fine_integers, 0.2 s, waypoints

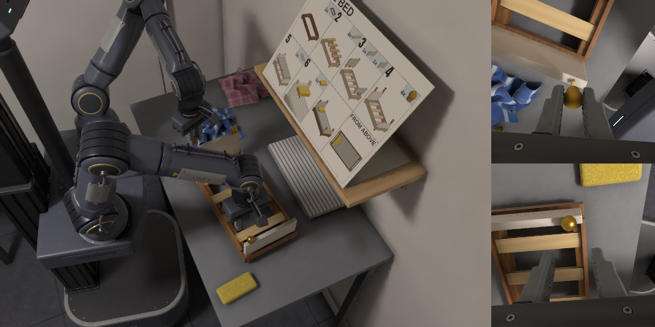R 446 -287 952, 0 0 -100, -95 -31 0, 38. L 352 12 964, 0 0 -100, -82 -57 0, 19. Base. Camera 320 -866 2019, 12 58 -81, 98 -20 1
44647,-28653,95218,-25399,18455,-26,3755,35204,1229,96444,-27816,14529,-13,1855,0,0,0

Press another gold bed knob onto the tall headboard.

44634,-28659,95218,-25399,18454,-25,3755,35200,1255,96328,-27819,14537,-33,0,-6,8,0
